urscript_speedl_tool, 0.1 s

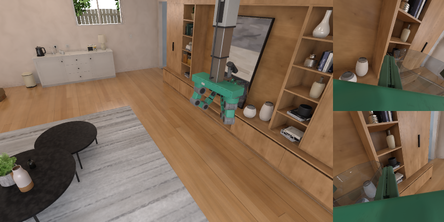R 935 850 2064, 99 -4 -15, -15 -1 -99, 0. L 949 856 2216, 100 -2 -7, -7 -1 -100, 0. Base. Camera 2021, 0 50 86, 100 0 0

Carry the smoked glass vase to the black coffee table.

speedl(in_tool([0.000, 0.000, 0.000, 0.00, 0.00, 0.00]), a=5) # right
rq_move(254) # right
speedl(in_tool([0.000, 0.000, 0.000, 0.00, 0.00, 0.00]), a=5) # left
rq_move(255) # left
set_base([-0.232, 0.230, 0.09])
